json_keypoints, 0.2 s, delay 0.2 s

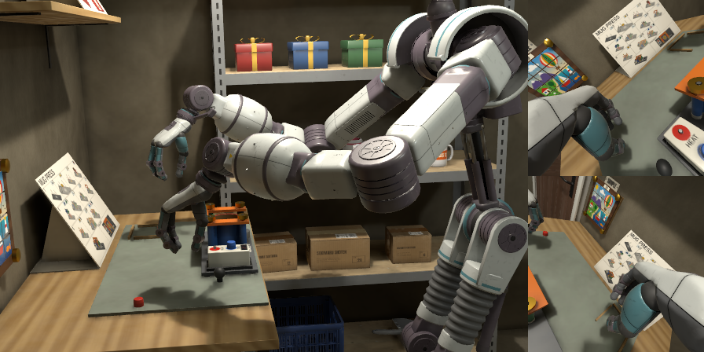R 801 -287 218, 0 0 -100, 90 43 0, 34, tips 21 31 153, 34 85 155, 9 85 155. L 744 136 124, 0 2 -100, -97 25 0, 28, tips 21 -34 153, 34 -82 155, 9 -82 155. Base. Camera 656 1652 623, -7 -97 -22, -100 8 -3
{"right": {"points": [800.6, -286.6, 338.1, 776.6, -298.7, 218.1, 824.9, -275.4, 218.0], "thumb": [21.0, 31.1, 153.3], "index": [33.5, 85.1, 154.8], "middle": [8.9, 85.1, 154.6]}, "left": {"points": [744.0, 132.9, 243.5, 720.8, 141.5, 123.6, 767.6, 129.6, 123.4], "thumb": [21.4, -33.6, 153.1], "index": [33.9, -82.4, 154.9], "middle": [8.5, -82.2, 154.6]}, "base": [0.0, 0.0, 0.000]}

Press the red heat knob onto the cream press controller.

{"right": {"points": [800.4, -286.7, 338.1, 776.3, -298.8, 218.1, 824.8, -275.4, 218.1], "thumb": [21.2, 31.1, 153.3], "middle": [8.6, 85.2, 155.1]}, "left": {"points": [830.0, 208.3, 217.6, 806.7, 210.8, 97.5, 854.7, 208.5, 97.7], "thumb": [21.2, -33.5, 153.0], "index": [33.9, -82.9, 154.8], "middle": [8.6, -82.5, 154.7]}, "base": [-0.1, 0.0, 0.000]}
